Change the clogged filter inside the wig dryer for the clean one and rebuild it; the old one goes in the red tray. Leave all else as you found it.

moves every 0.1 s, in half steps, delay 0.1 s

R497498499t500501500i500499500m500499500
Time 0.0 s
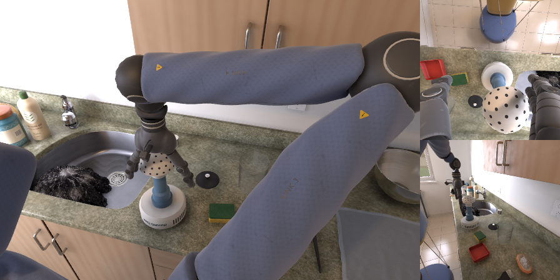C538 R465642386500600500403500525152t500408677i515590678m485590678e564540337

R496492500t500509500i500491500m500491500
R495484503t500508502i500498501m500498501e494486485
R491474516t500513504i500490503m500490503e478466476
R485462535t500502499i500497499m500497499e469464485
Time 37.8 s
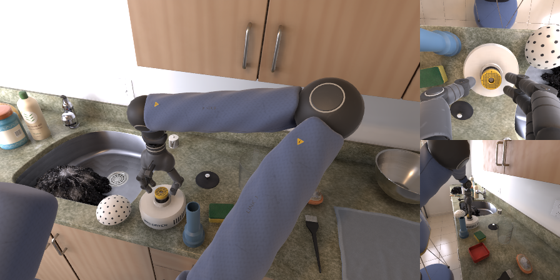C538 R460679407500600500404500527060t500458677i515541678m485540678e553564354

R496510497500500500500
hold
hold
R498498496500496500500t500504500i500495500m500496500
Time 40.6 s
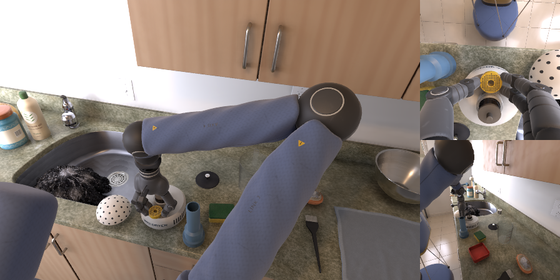C538 R456689392499600500403500525039t500469676i515530678m485530678e555568356

R496494497500498500500t500498500i500502500m500502500
R496484497t500497500i500503500m500503500
R499470503t500496500i500504500m500504500
R505454522t500491500i500509500m500509500e503482476
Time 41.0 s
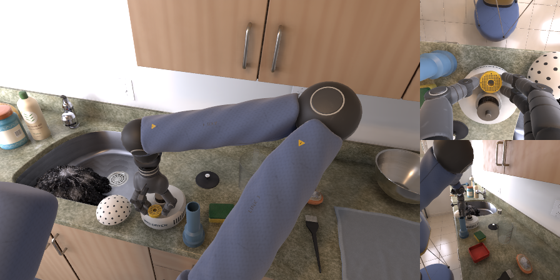C538 R456688392500600500403500523044t500466676i515532678m485533678e555567356

R511444542500504500500e500480475
R514458556500506500500e499492489
R514482560
R510510544501504497500
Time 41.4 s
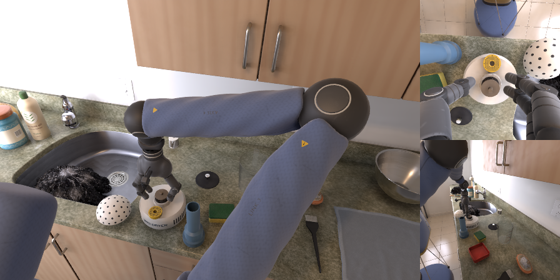C538 R459678402499600500403499526061t500458676i515541678m485541678e554564352

R505528522
R500530504502500499500
R498524496
R498512496
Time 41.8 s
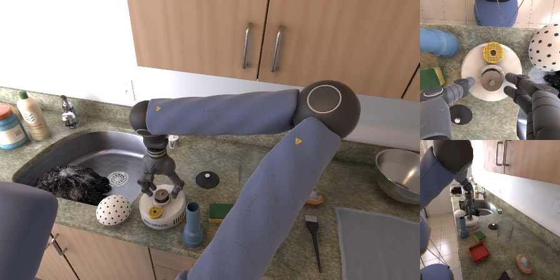C538 R460683407500600499404500527061t500457676i515541678m485541678e554567356

hold
hold
R495498498500496500500t500504500i500496500m500496500
R496500500500492500500t500512500i500488500m500489500
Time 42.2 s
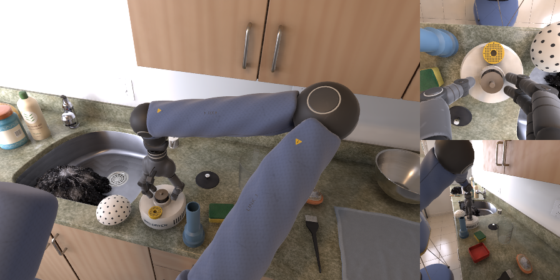C538 R460685407500600500404500527061t500457676i515541678m485541678e554568357

Ri500488500m500489500
Rt500512500i500488500m500489500
Rt500501500i500499500m500500501
R496496497t500506498i500495498m500498499
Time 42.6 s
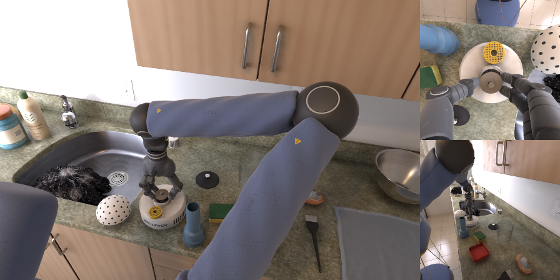C538 R460685407500600500403500523041t500468677i515531679m485531678e554568357

R496488497t500512496i500491497m500493498
R497474499t500515495i500488496m500490497e500486484
R499458498
R501448497t500515496i500486497m500489497
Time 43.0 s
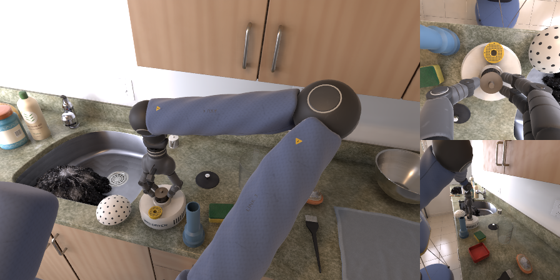C538 R460682407500600500403500524039t500469676i515531678m485530678e554566356

R515452494
R535460488
R561472479500502500500e550500444
R582482472e564508432
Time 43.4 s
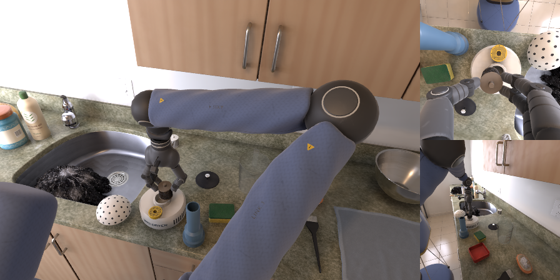C538 R464673406500600500403500523038t500470676i515531678m485530677e557563348

R594492468e567514426
R597500469499502498500e553500413
R595504470e551502414
R593506471e559520423
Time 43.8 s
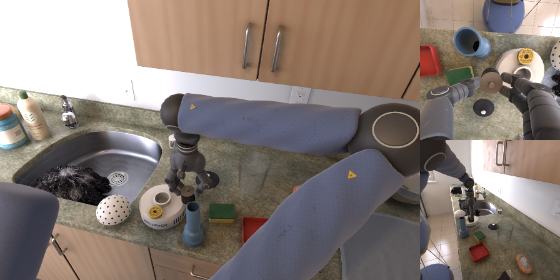C538 R485671399499600500403499525038t500470676i515531678m485530677e570564331

R597510469e563536430
R598514471499502498500e564542432
R595514470e560546434
R595516470e556548436
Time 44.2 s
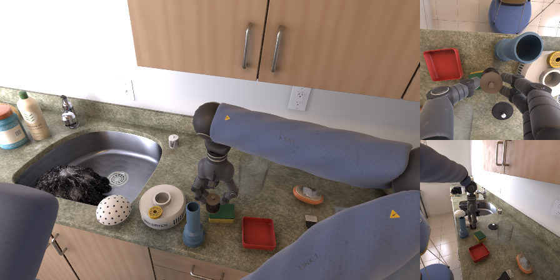C538 R509674392499600500403499526038t500470676i515531678m485530677e583571314

R595518470e552550436
R593520471e549552435
R591522472501502497500e547556439
R585522473e542556443
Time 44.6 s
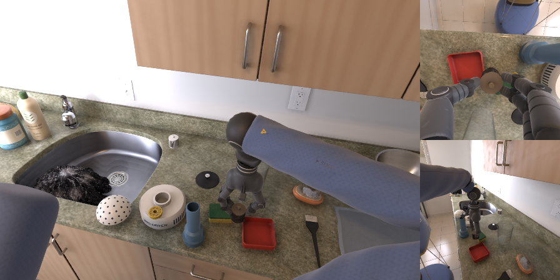C538 R530679385499600500404499526038t500470676i515531678m485530677e594582299

R572520478e532546454
R554518482e518530466
R534512491e510516476
R517508493e507512487
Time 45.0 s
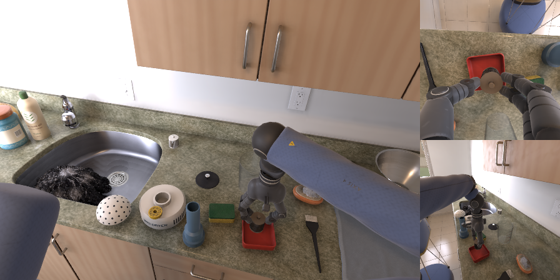C538 R545683381499600500404499527038t500470676i515531678m485530677e601591288

R507504496
hold
hold
hold
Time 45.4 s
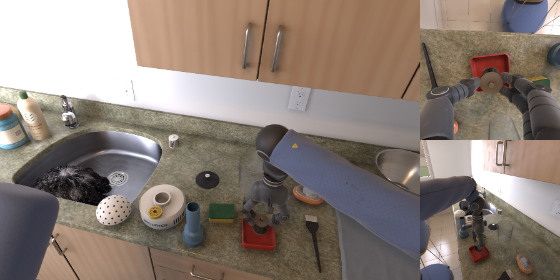C538 R547685380500600500404500527038t500470676i515531678m485530677e602592287

hold
hold
R496510497
R496526497
R497538499
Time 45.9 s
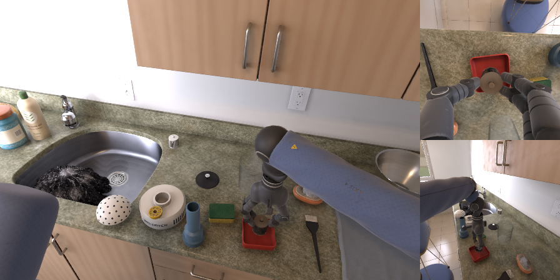C538 R546687380500600500404500527038t500470676i515531678m485530677e602592287

R497540499
R496530497e507516501
R496518497
hold
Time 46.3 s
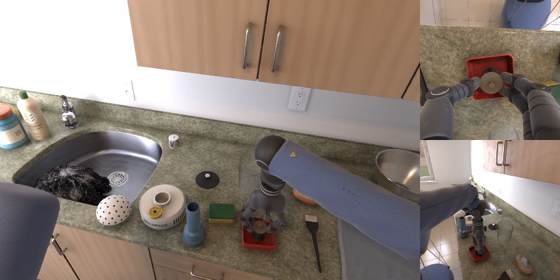C538 R547694380500600500404500527038t500470676i515531678m485530677e603596289

hold
hold
R497500499500504500500t500511497i500490497m500492498
R496500497500508500500t500504499i500496499m500497499
Rt500499500i500501500m500501500
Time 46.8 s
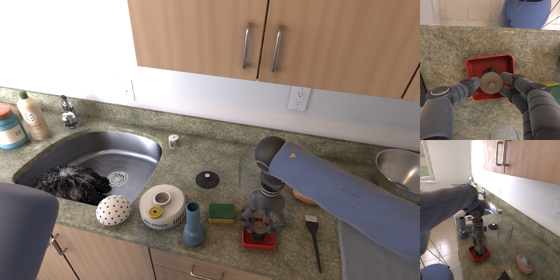C538 R546695380500600500404500528038t500469676i515531678m485530677e603596289

R497496499t500498500i500502500m500502500
R497486499500502500500t500497500i500503500m500503500
R496476500t500496500i500504500m500504500
R486464508502500499500t500490500i500509500m500510500
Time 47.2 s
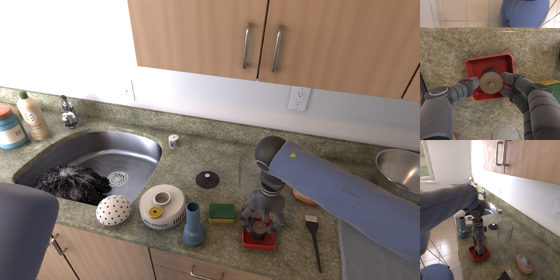C538 R546694380500600500405500531043t500467676i515533678m485532677e603596289

R475458520505500497500m500508500
R455462540507500496500i500505500e478460527
R440470557512498496500m500502501e470454546
R430478569514498497500e467458556
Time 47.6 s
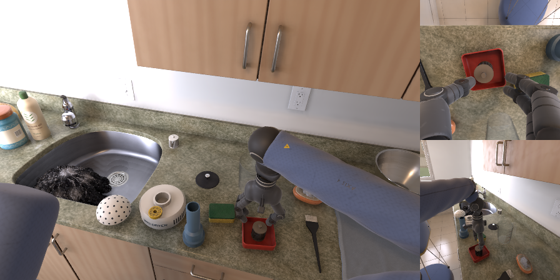C538 R541687385501600503405500531061t500458676i515541678m485540677e600589293

R427484575514500497500
R429488579516500496500
R427490580517498498500e462472568
R430494581517498498500e462474568
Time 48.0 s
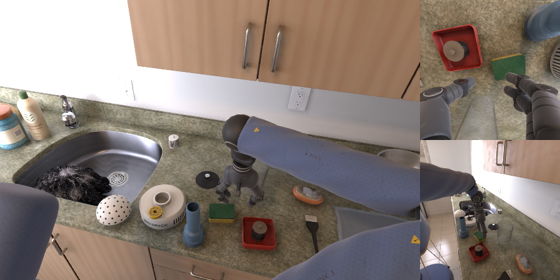C538 R526683402505599513405501530062t500457676i515541678m485541678e590579308

R430494581517500498500e459478572
R431496582517500498500e457484573
R433498583516498496500e454488572
R434498585516498496500e451490574
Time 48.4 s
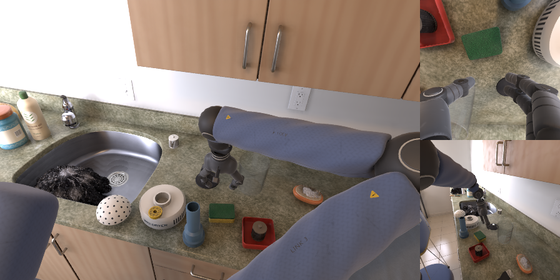C538 R512683420507597524405500530062t500457676i515541678m485541678e579572325

R434498585517498498500e450492572
R435500587517500498500e448494573
R437500586516500496500e446498572
R438500588516498496500e445502570
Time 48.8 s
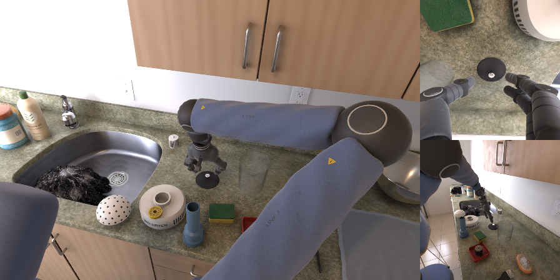C538 R500683437510594532404500529062t500457676i515541678m485541678e566568343

R439500589516498496500e444504569
R439502589516500496500e442506570
R441502588518500495500e440508566
R442502590518498495500e441512563
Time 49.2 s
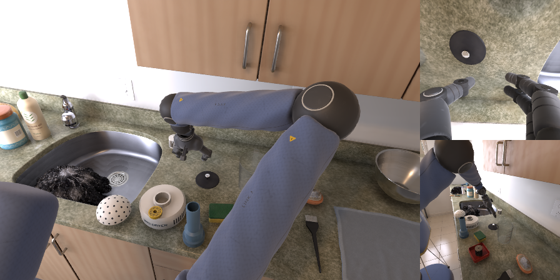C538 R486684457512590541404500528062t500457676i515541678m485541678e552567358

R444502591516498496500e442516561
R444504591516498496500e439518560
R445504593516500496500e436520559
R449504591516500496500e440524557
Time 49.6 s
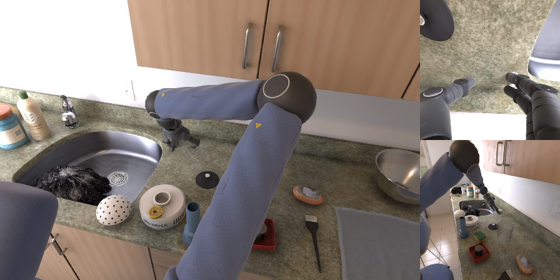C538 R473685480515584552404500527062t500457676i515541678m485541678e537569372

R455504585514500497500e443526551
R462504573512498498500
R469502557510498497500
R481500537508500498500
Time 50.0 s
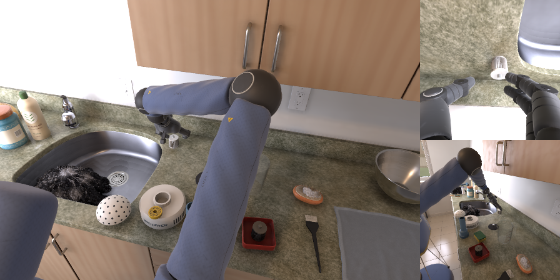C538 R463687498517579559404500527062t500457676i515541678m485541678e524574383

R489502522506500499500
hold
R497498504
R498496501
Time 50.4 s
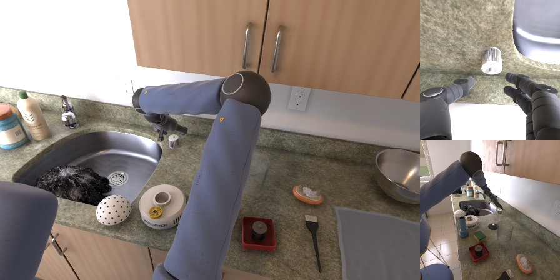C538 R460687504517577562404500527062t500457676i515541678m485541678e520576386

hold
hold
hold
R496508493
R496518488
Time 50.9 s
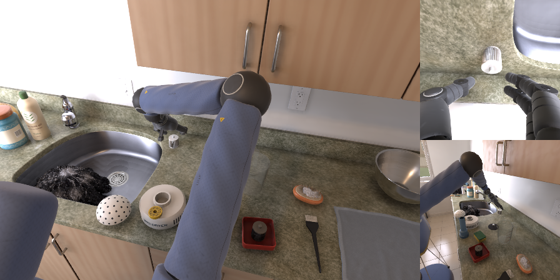C538 R460687505517577562404500527062t500457676i515541678m485541678e520576386

R497532490e498516513
R496542493e496522518
R495536496e498522517
R496522497
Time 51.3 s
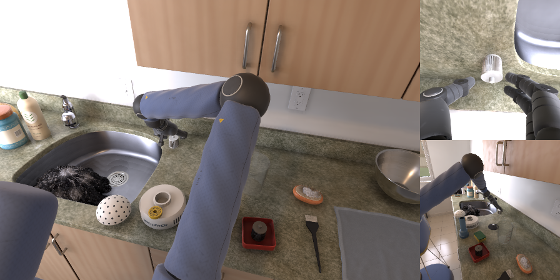C538 R460694503517577562404500527062t500457676i515541678m485541678e520579388

R498508496
hold
hold
hold
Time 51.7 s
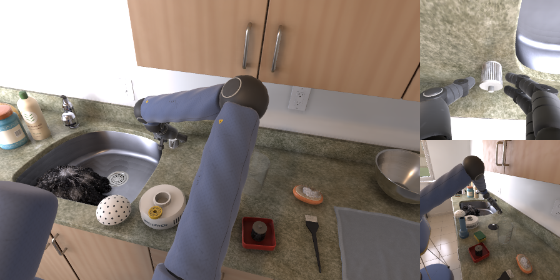C538 R460697503517577562404500527062t500457676i515541678m485541678e520580389

R497498499500496500500t500508501i500492500m500491500
R498498496500492500500t500511501i500488500m500488500
Rt500512500i500488500m500488500
Rt500504500i500497500m500498500
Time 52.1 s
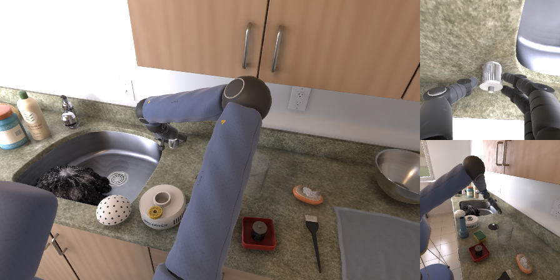C538 R460698502515577563403500524046t500465677i515533678m485533678e522580389

Rt500505498i500497499m500496499
R497494499t500511497i500493498m500492498
R497486499t500516495i500488497m500487496
R497474495i500488497
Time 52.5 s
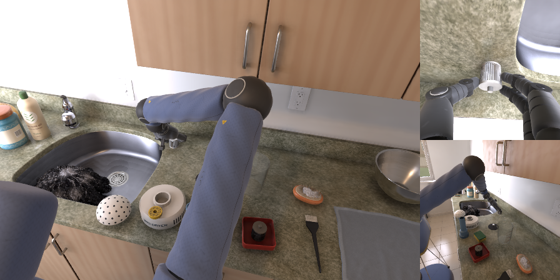C538 R460697503515577562403500524041t500468676i515531678m485531678e522580389

R498456479t500516495i500487496m500486496
R499442460i500488497m500487497e511464469
R498444433e517456459
R499452412e522460456
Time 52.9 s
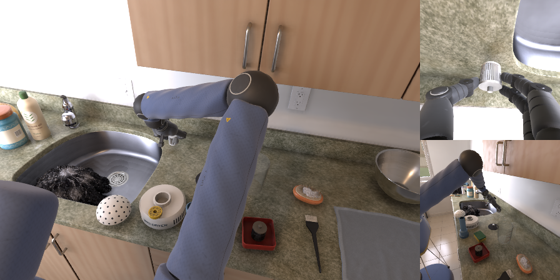C538 R460688497515576563403500524040t500468676i515531678m485531678e524575384

R499464401e526462455
R501472395e521464455
R498478394499502498500
R498480394
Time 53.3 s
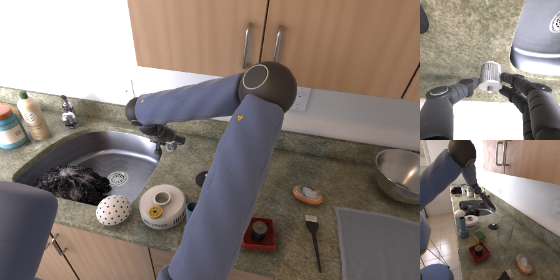C538 R460680475515576563403499524040t500468676i515531678m485531678e529565373

R500484394497502499500e517470459
R500486394e511468458
R497488393e507468458
R499488392497502499500e505470459
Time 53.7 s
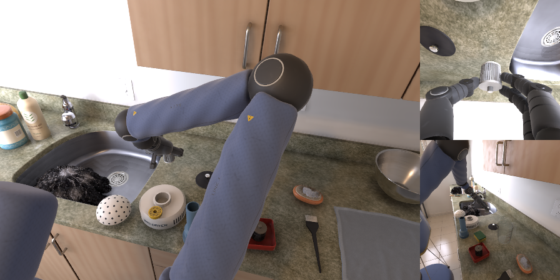C538 R460677452516576563403500524040t500468676i515531678m485531678e532557363

R499488392e502470458
R498490394497502499500e500470457
R498492394e495470457
R496492400499502498500e492470459
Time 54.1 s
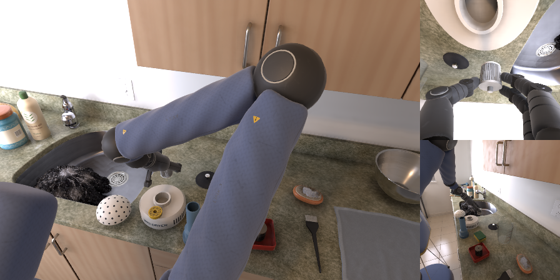C538 R460675429516576563403500525040t500468676i515531678m485531678e532550353

R498494433e495480473
R497498470497502499500
R497500490
R496500493
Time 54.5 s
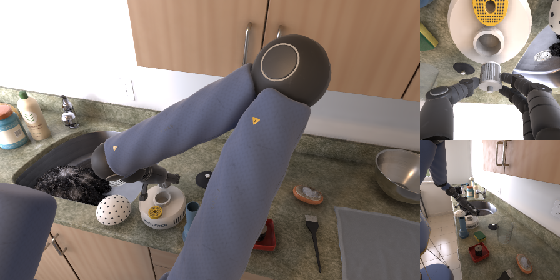C538 R460675417517576563403500526040t500468676i515531678m485531678e530544347

R497496490
R496496488
R487502489500498500500e471472475
R478508489497496499500e419434441
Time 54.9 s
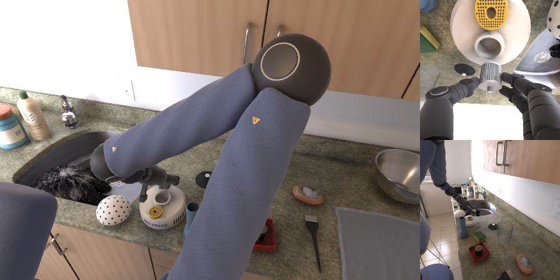C538 R460675415517577562403500526040t500468676i515531678m485531678e529544346

R479508486e389416414
R488502486497498499500e381422400
R502494490498500501500e384434392
R513486495499504503500e385446387
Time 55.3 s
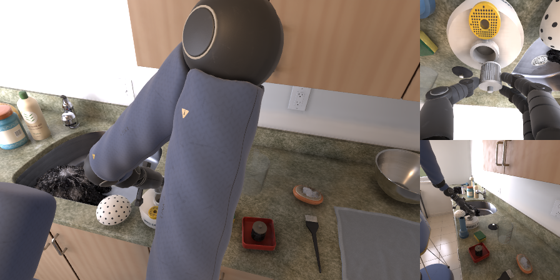C538 R457677413517577561403502525040t500468676i515531678m485531678e505527330

R517480498501504502500e402462401
R510484497501502502500e448482446
Re490494485
hold
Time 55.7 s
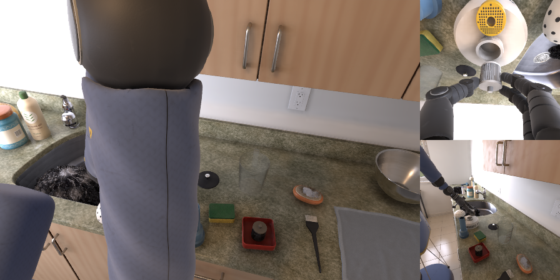C538 R460674413518577562404501527040t500468676i515531678m485531678e483519310

hold
hold
hold
hold
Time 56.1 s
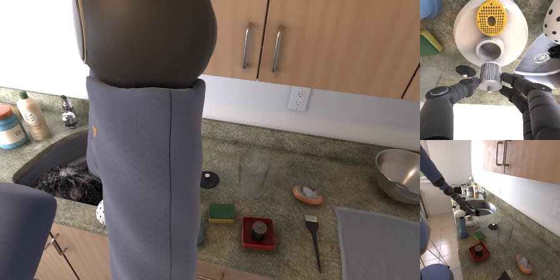C538 R460674413517577561404500527040t500468676i515531678m485531678e484518310

R497498499
hold
hold
R497496495500506500500e501502506
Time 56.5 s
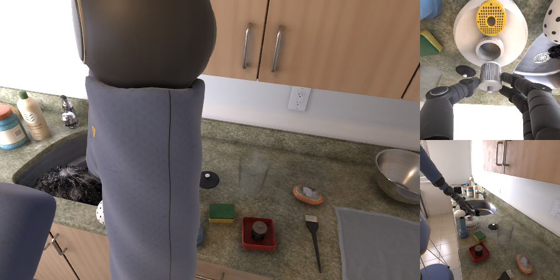C538 R460674413517577561404500527040t500468676i515531678m485531678e484518310

R495494491498516501500e497504511
R492496484498528501500e494506526
R491498480498538501500e491510543
R490498478499542498500e487514557
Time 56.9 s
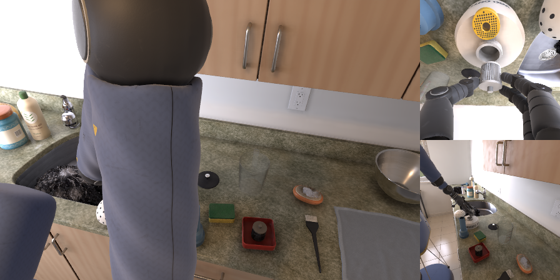C538 R459674410526578557409500541040t500468676i515531678m485531678e483519312

R491500480501542497500e486518564
R492500481502536499500e492522561
R495502487504528498500e496520556
R498508492e502518551
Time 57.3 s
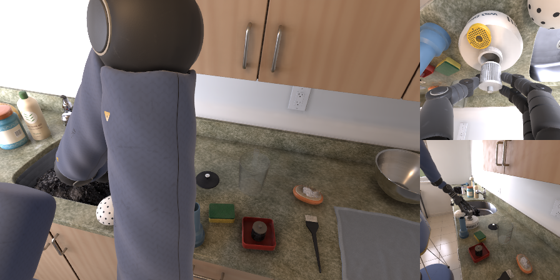C538 R458674407539578549422500563040t500468676i515531678m485531678e481522324

R498512496499504498500e510518544
R496510497e516516539
R496508497e517516536
R497504499502500499500e519516531
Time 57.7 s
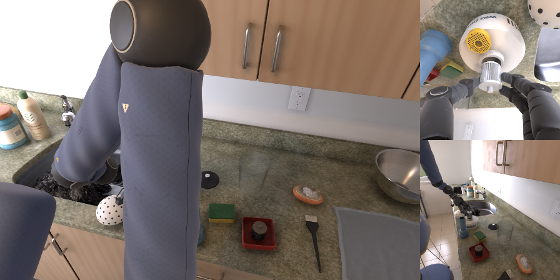C538 R458677406543577546427500568040t500468676i515531678m485531678e483526334

R497502499e520516528
hold
hold
hold
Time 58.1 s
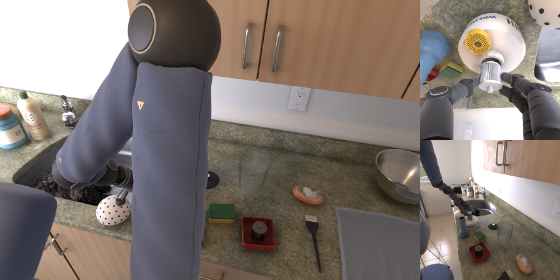C538 R459678406543577547427500568040t500468676i515531678m485531678e487528338

R496500497
R496502497498500501500e520510516
R499504498497500504500e537516528
R499506498e535518531
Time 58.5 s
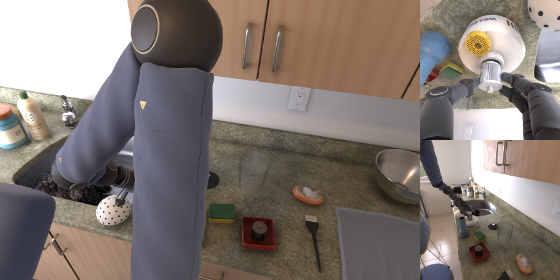C538 R458678405543578546427500568040t500468676i515531678m485531678e488529340

R497508499498500501500e521518532
R496508497e509514525
R496508497e502510517
R496510497
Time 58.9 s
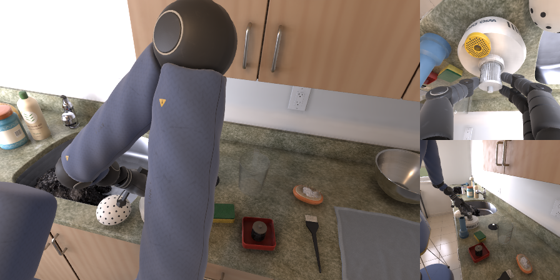C538 R458680406542579545427500568040t500468676i515531678m485531678e493532345

R497510499
R497508499
R499508498
R498508496
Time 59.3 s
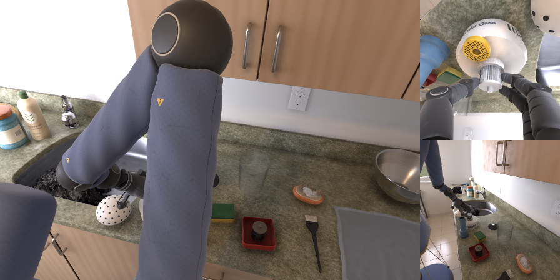C538 R458683406542579545427500568040t500468676i515531678m485531678e492534348

R496510497
R497510499
R497496499
hold
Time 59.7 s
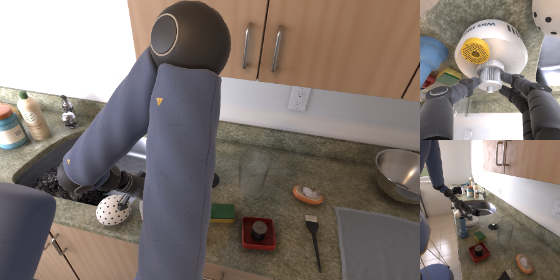C538 R458684406542578546427499568040t500468676i515530677m485530678e491534349

R499498498
hold
hold
hold
R497498499498496496500t500509498i500493498m500492498
